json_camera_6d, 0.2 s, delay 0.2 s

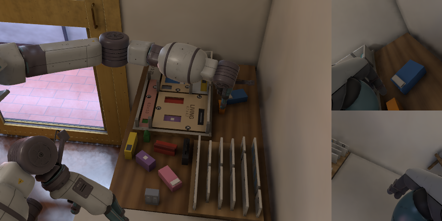R -166 272 859, 0 72 69, 93 26 -27, 119, tips 21 -14 152, 30 130 154, 6 130 155. L 243 -52 1473, 0 72 70, -4 70 -72, 40, tips 21 -16 153, 21 -99 155, 9 -54 92. Base. Camera 1042, 0 -72 -70
{"right": {"position": [-0.166, 0.272, 0.859], "rotation": [0.375, -0.640, 0.671, 0.927, 0.258, -0.272], "gripper": 0.119, "thumb": [0.021, -0.014, 0.152], "index": [0.030, 0.130, 0.154], "middle": [0.006, 0.130, 0.155]}, "left": {"position": [0.243, -0.052, 1.473], "rotation": [0.999, 0.030, -0.025, -0.039, 0.697, -0.716], "gripper": 0.040, "thumb": [0.021, -0.016, 0.153], "index": [0.021, -0.099, 0.155], "middle": [0.009, -0.054, 0.092]}, "base": [0.000, 0.000, 0.000]}

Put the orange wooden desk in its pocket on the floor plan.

{"right": {"position": [-0.166, 0.272, 0.859], "rotation": [0.375, -0.640, 0.671, 0.927, 0.258, -0.272], "gripper": 0.119, "thumb": [0.021, -0.014, 0.152], "index": [0.030, 0.130, 0.154], "middle": [0.006, 0.130, 0.155]}, "left": {"position": [0.244, -0.033, 1.491], "rotation": [0.999, 0.030, -0.025, -0.038, 0.691, -0.722], "gripper": 0.037, "thumb": [0.021, -0.019, 0.153], "index": [0.021, -0.096, 0.155], "middle": [0.009, -0.054, 0.093]}, "base": [0.000, 0.000, 0.000]}
